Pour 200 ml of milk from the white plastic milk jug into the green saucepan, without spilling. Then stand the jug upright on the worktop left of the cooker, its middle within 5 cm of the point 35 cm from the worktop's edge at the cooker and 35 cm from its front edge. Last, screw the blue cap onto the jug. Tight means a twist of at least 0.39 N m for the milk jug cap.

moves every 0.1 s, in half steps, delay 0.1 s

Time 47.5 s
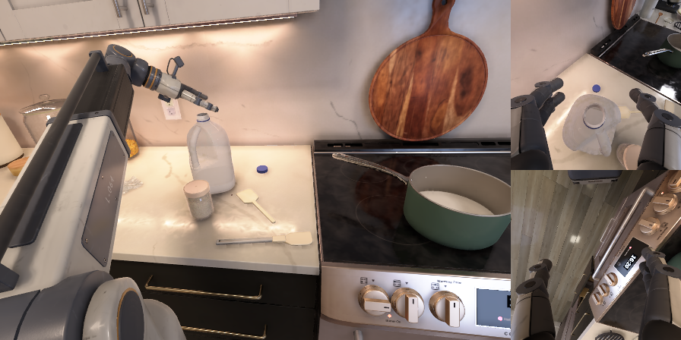C531 R608581283500600500466500594126t500425646i512574647m488574647e589525269 L464552441572559537546500411094t500558646i512447647m488447647e424522394

L569530527486474520500t500493500i500505500m500505500
L567536528488474520500t500492500i500505500m500505500
L562544527486474518500t500491500i500503500
L560550526485474517500t500501500i500501500m500501500
L556556528485474517500t500494499i500508499m500508499
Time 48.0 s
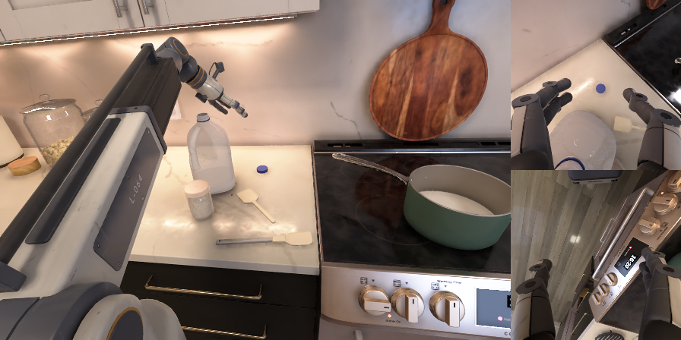C531 R609581283500600500466500594126t500425646i512574647m488574647e589525269 L482562449549576543566500425074t500548646i512457647m488458647e451522398

L551562525483474517500t500499500i500501500m500501500
L546568523482474515500t500496500
L538572520484474513500t500497500
L531576514483472511500
L525578509483472511500
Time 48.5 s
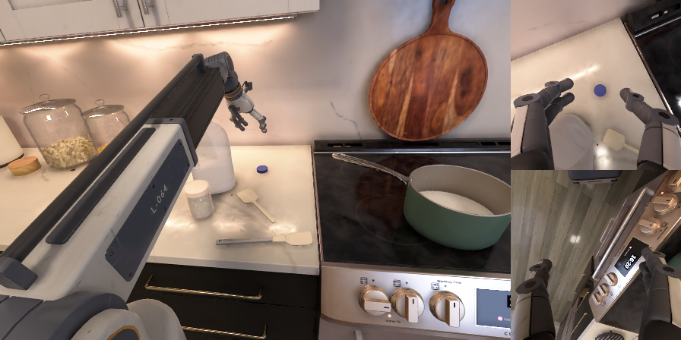C531 R609581283500600500466500594126t500425646i512574647m488574647e589525269 L495581456527588539582500443068t500544646i512460647m488460647e473531408

L518582502481472512500
L510580494482472509500
L503572490483476507500
L500560489487480505500
L501544491491484504500
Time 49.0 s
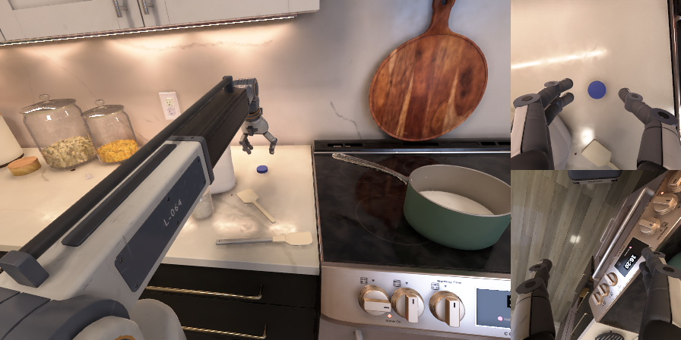C531 R609581283500600500466500594126t500425646i512574647m488574647e589525269 L499603457510595528594500465066t500542645i512459647m488459647e485546415

L499526492494490502500
L498510494496496501500
hold
L499496498
hold
